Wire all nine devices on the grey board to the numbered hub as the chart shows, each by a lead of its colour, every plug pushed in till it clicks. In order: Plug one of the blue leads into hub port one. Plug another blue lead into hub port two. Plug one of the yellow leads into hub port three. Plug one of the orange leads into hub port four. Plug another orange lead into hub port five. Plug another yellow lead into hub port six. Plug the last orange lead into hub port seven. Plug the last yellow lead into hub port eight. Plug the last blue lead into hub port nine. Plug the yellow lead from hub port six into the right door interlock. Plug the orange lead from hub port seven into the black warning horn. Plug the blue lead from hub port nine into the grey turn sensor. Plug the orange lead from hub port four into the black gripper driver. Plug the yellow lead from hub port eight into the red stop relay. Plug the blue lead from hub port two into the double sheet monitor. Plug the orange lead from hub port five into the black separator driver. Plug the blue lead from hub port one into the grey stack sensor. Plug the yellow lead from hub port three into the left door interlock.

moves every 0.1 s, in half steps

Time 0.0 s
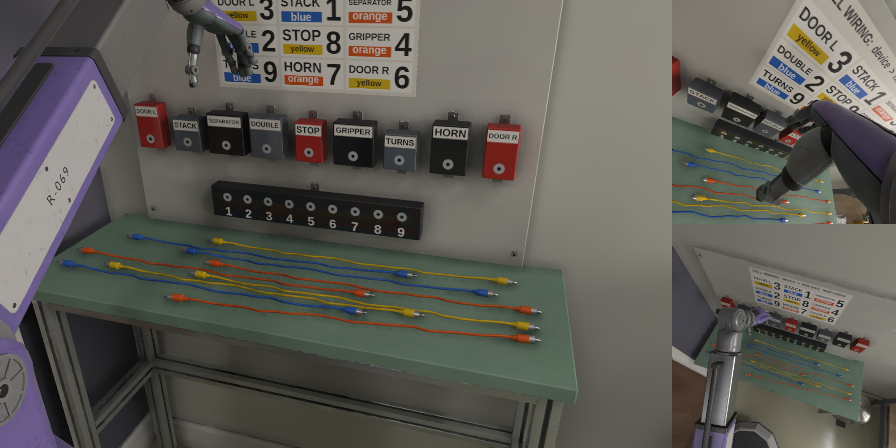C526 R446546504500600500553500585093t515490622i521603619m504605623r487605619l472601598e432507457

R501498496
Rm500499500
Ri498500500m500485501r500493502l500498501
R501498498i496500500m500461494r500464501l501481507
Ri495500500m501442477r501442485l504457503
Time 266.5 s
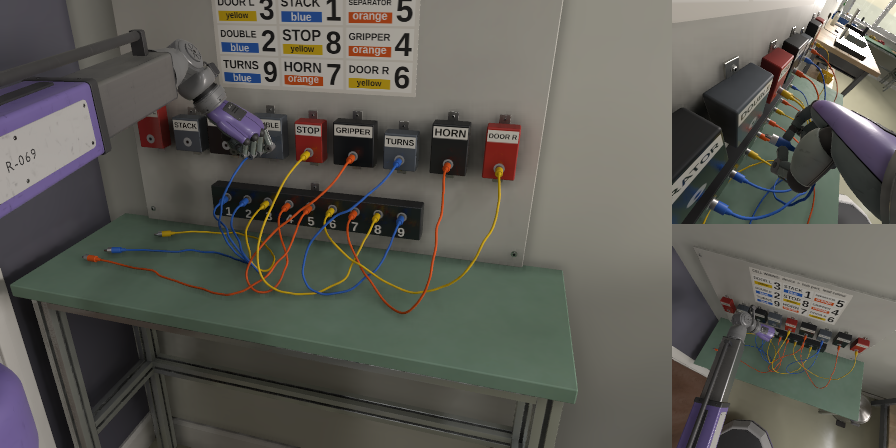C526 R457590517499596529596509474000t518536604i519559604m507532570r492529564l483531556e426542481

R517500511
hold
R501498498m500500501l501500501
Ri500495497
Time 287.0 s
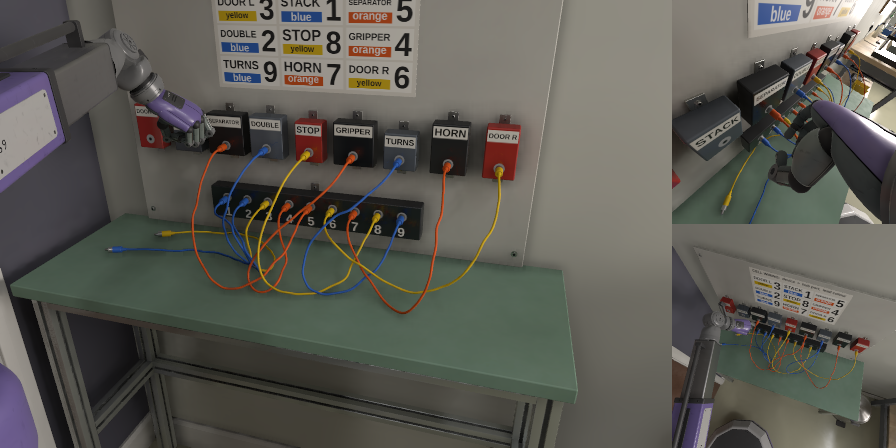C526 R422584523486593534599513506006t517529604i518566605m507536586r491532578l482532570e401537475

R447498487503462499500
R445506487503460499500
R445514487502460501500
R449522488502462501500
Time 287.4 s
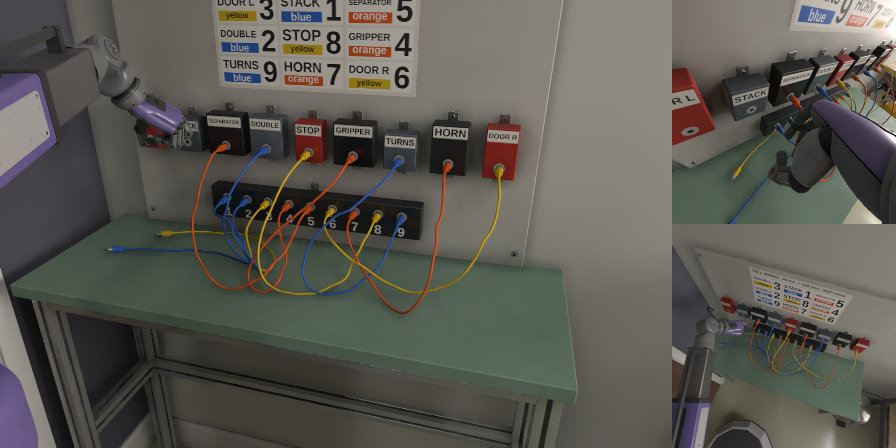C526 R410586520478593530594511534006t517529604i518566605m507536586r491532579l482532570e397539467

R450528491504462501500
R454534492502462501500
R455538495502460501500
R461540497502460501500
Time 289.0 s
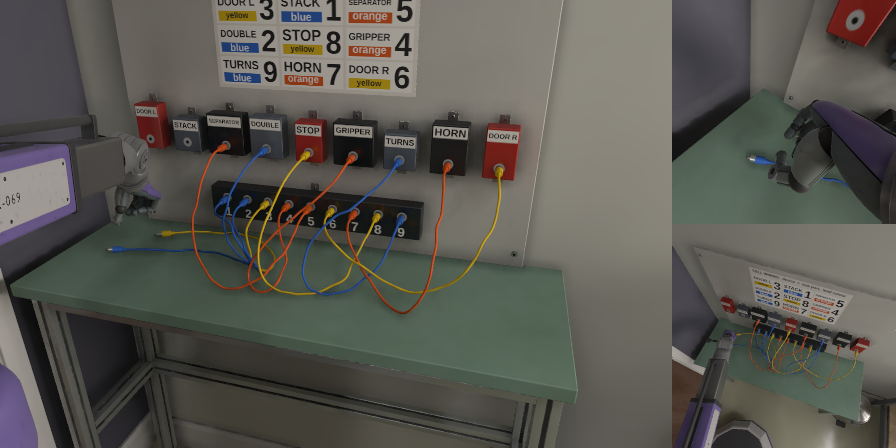C526 R385627519462592498511507599006t517529604i518566605m507536586r491531579l482532570e404575467

R498548499500476500500
R498540499500486500500
R501534498
R501518496
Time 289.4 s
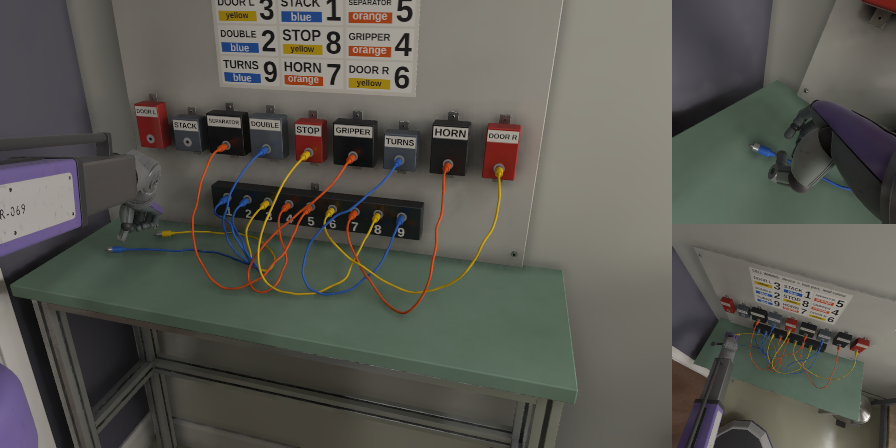C526 R384636519462592494499506600006t517529604i518566605m507536586r491531579l482532570e406583470

hold
R501498498
hold
hold
R488508498501494498500
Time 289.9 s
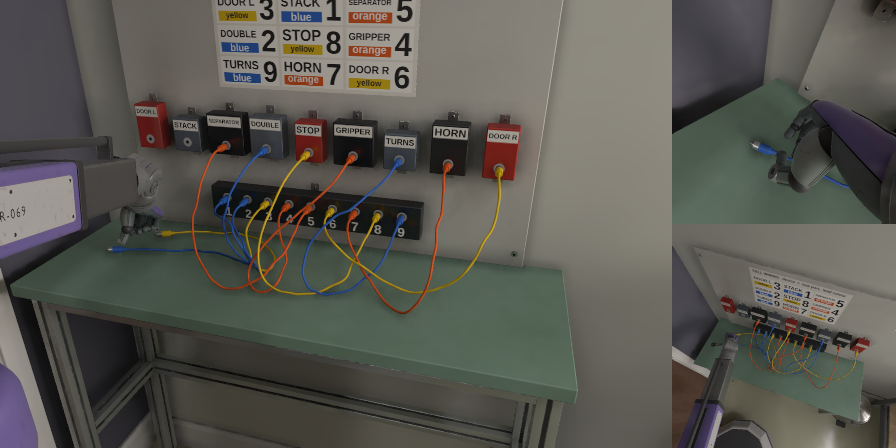C526 R384637519463593494499506600006t517529604i518566605m507536586r491531579l482532570e406584470

R476518496501490498500
R474526495502492501500
R479530494
R486530497
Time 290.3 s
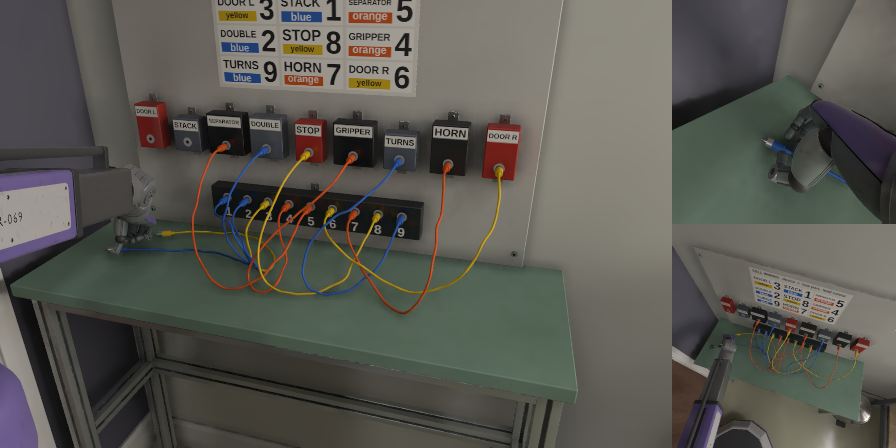C526 R379643518463593493495506600006t517529604i518566605m507536586r491531579l482532570e403588470

R492526497
R499512497500500500500
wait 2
Rt500503500i500498501
Rt500505500i500496501
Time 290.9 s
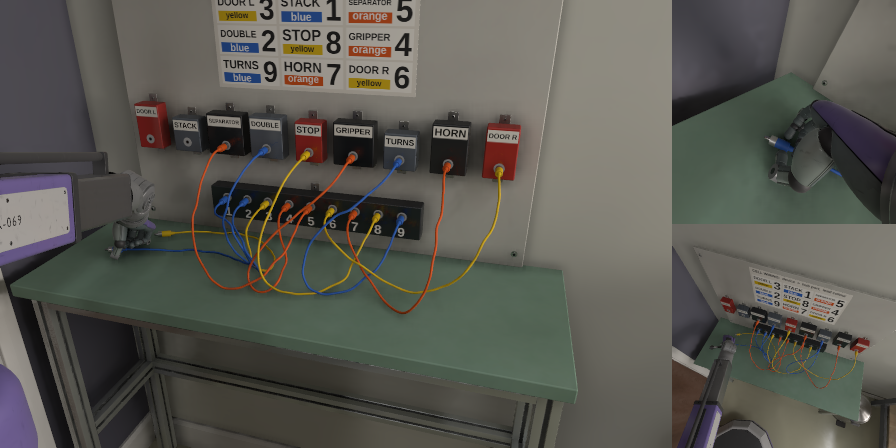C526 R378645518463593493495505600004t517531604i518564604m507536586r491531579l482532570e402591470

hold
Rt500503500i500496501
Rt500502500i500496500
Rt501500500i500500501
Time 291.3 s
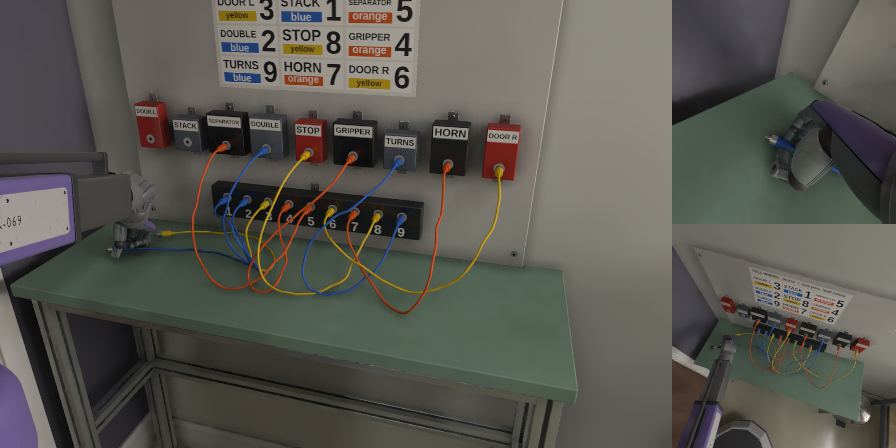C526 R378645518463593493495505600000t517534604i519560604m507536586r491531579l482532570e402591470

Rt500501498i500498499m500500499r500499498l501500500
Rt501505496i501494497m500498496r500499496l501499496
Rt501509495i502491495l502499496
Rm500498496r500499496l502499496
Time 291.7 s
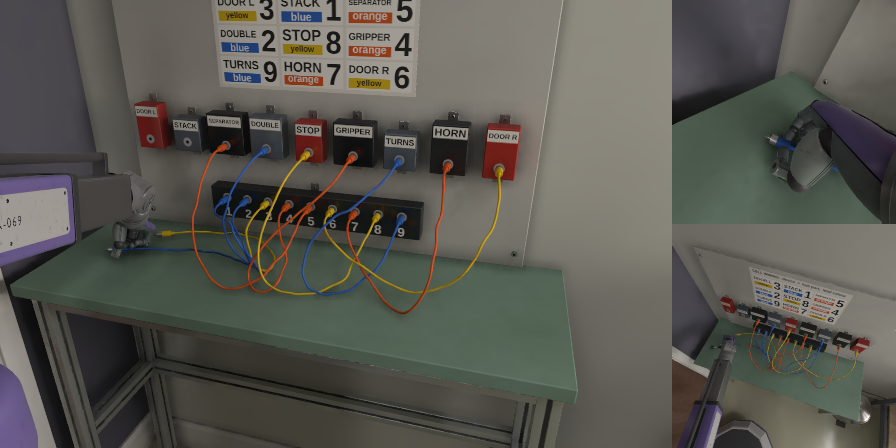C526 R378646518463593493495506600000t518535603i519559603m507534583r491531575l483531566e402591470

Rt501509496i502490495m500498496r500499496l502500496
R501500498t500509496m500498496r500499496l501499496
Rm500499496r500499496l501499496
Rm500499496r500499496l500499496
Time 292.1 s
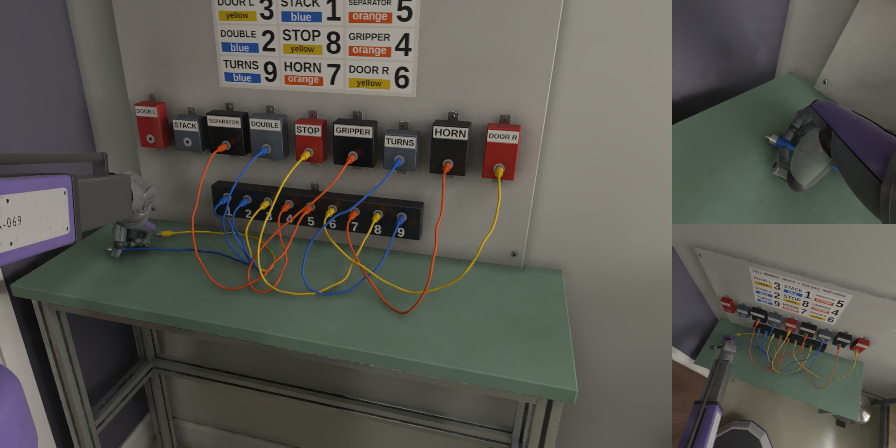C526 R378646518463593493495506600000t518536603i520559603m507532578r492529571l484530561e402591470

Rm500499496r500499496
R501498498m500499496r500499496l500500498
R501482498500504500500m500500496r500499496l500501498
R503464499499510502500
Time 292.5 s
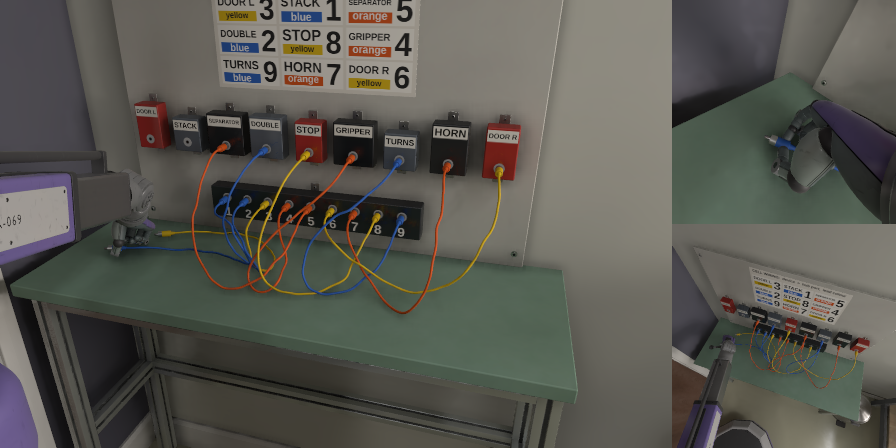C526 R378644518463593493496506600000t518536604i520559603m507532573r492528567l483531558e402590470

R505448498497520501500t501505497i501493497m500500497r500500496l500501499
R506442496497530501500t501503498i500495498m500500497
R506442494497538503500m500501498
R506440494497540503500t500504497i500493496r500501498
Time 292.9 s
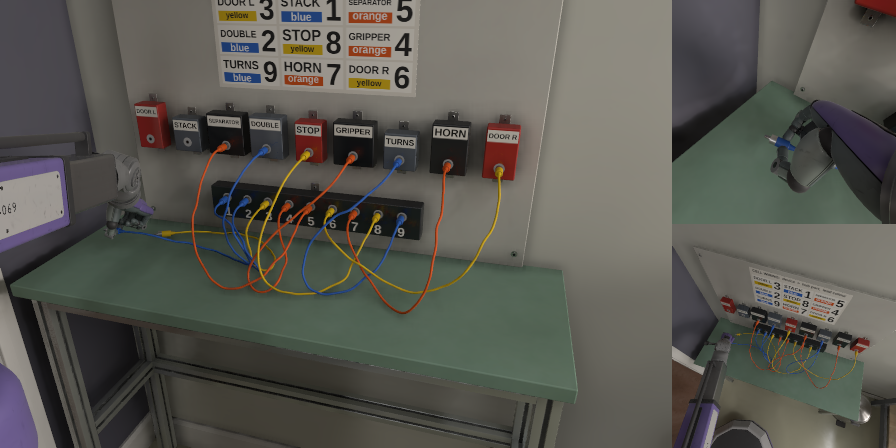C526 R379632518460592500519508598000t518536604i519560604m507532570r492528565l483531557e399581466

R508440494497540503500t500505496i501492495r500501498
R510438495497540503500t500506496i502491495
R510438495497542503500t500507496i502490494r500500498
R509440493497542503500t500508495i502489493
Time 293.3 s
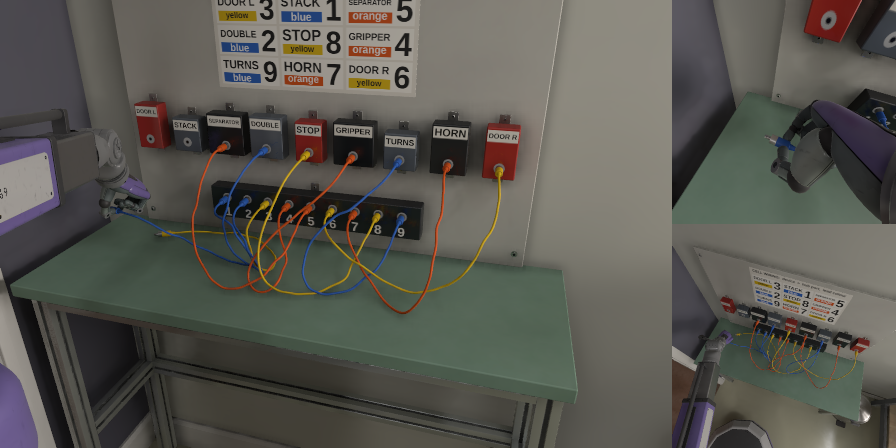C526 R381620518459591509546511588000t518536604i519559604m507533570r492529564l483531556e394570462

R509440493497540503500
R511440493495540502500
R512440496495540502500t501508495
R514442497497540503500
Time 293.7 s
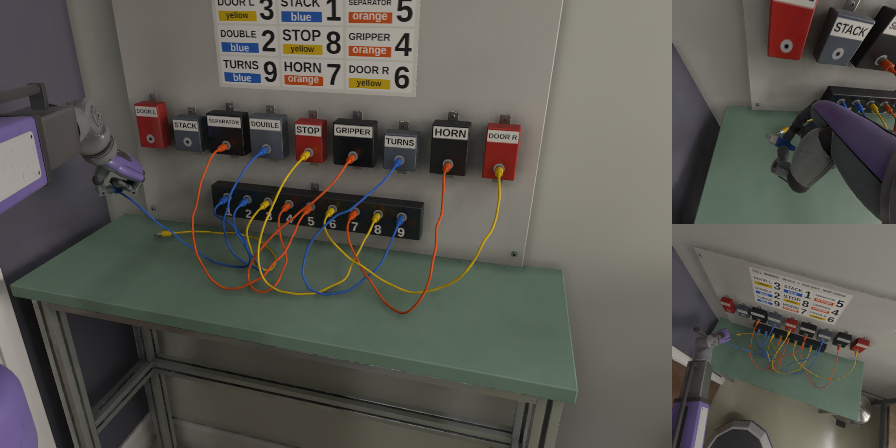C526 R384608517461590518569515571000t518536604i519559604m507533570r492529564l483531556e389559460

R517442495497542503500
R518442496495542502500
R522444497496540501500
R526446499496540501500
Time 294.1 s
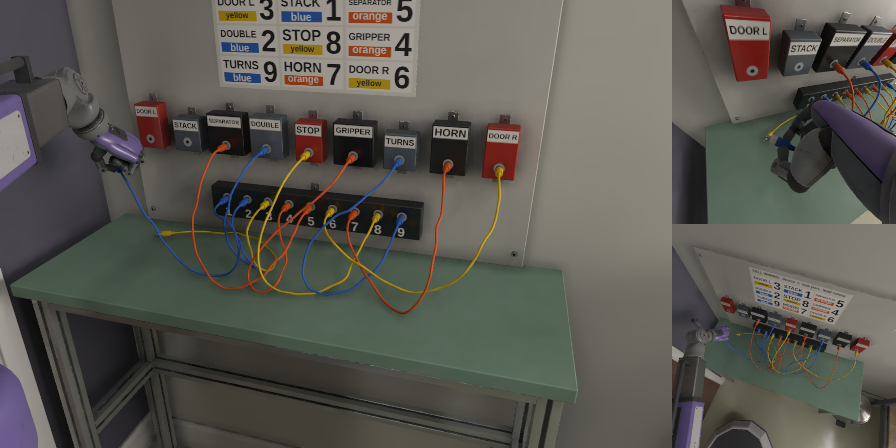C526 R388596517467590527586518547000t518536604i519559604m507533570r492529564l483531556e386549462

R534452499497540503500
R539458503497540503500
R547470506495540502500
R552480510495540502500
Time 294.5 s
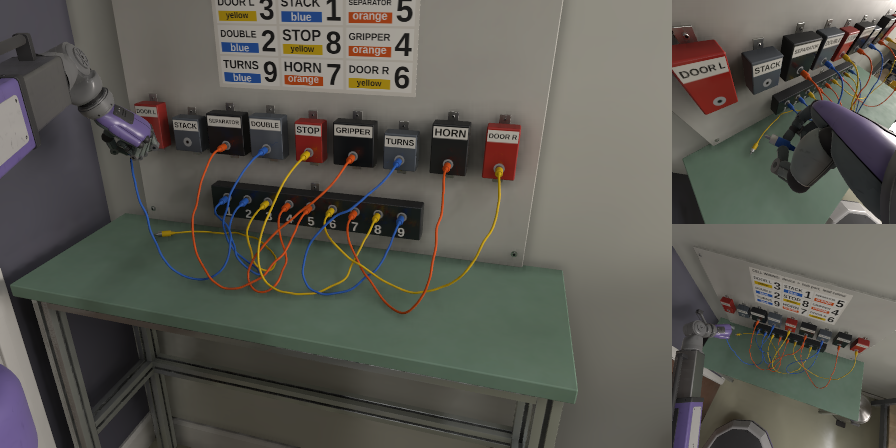C526 R397589518473590533596521520000t518536604i519559604m507533570r492529564l483531556e386541466

R553490519497540503500
R550496526497540503500
R547500534495540502500t500507497i502491495
R542504536495540502500t500508496i502490494
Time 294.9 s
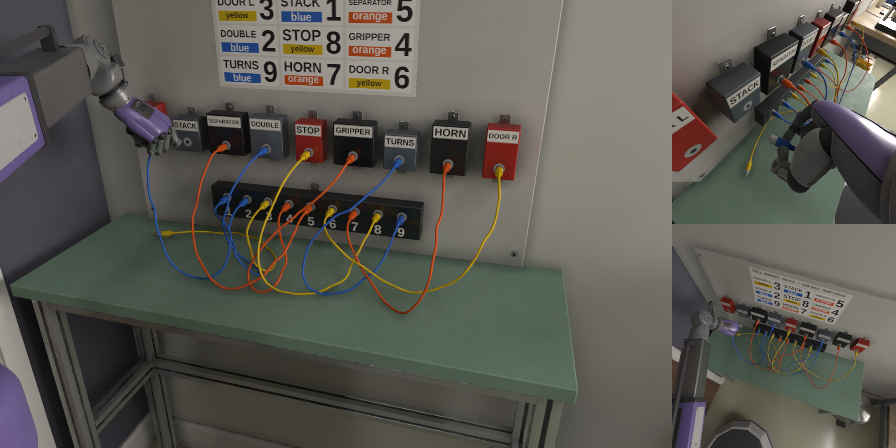C526 R407589524481591537597523492000t518536604i519559604m507533570r492529564l483531556e390539477

R533506537497536503500
R528506535497528501500
R525506532498516499500t501508495
R520506526
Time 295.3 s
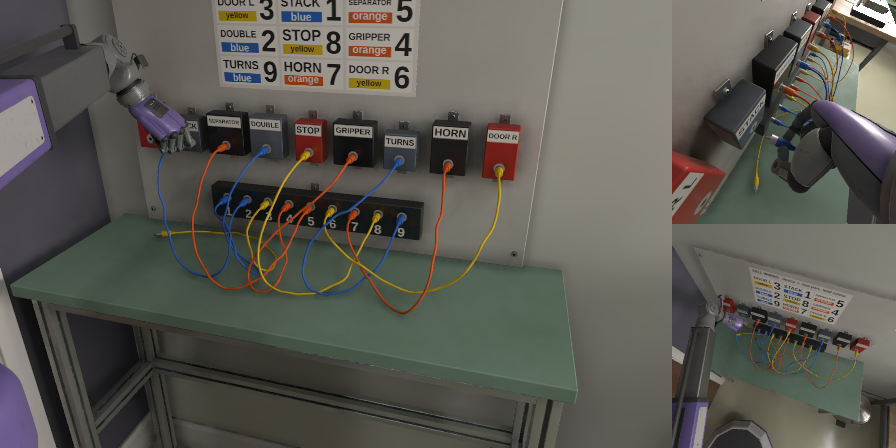C526 R413591532487591538594524475000t518536604i519559604m507533570r492529564l483531556e393540490

R512502515t501505497i502492495
Rt500502499i501495497l501500500
hold
Rl501500501
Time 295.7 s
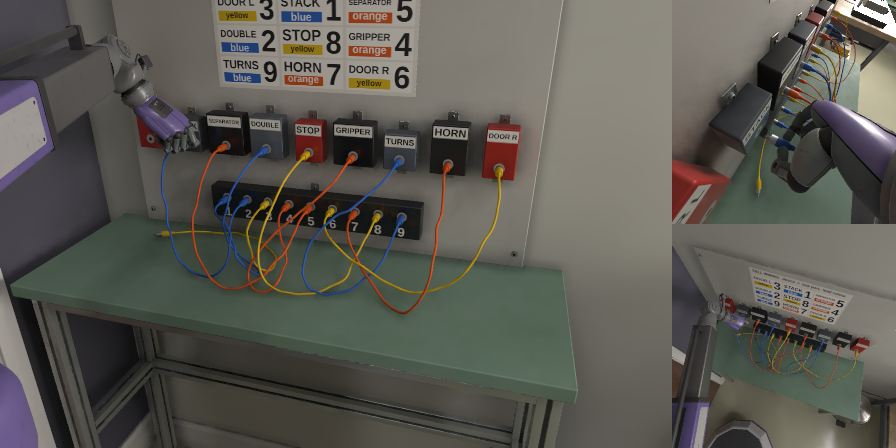C526 R414591533487591538594524475000t518536604i519559604m507533570r492529564l483531556e394541492

hold
hold
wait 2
R504500501500502500500t500505497i501493496
R504500506i501492496
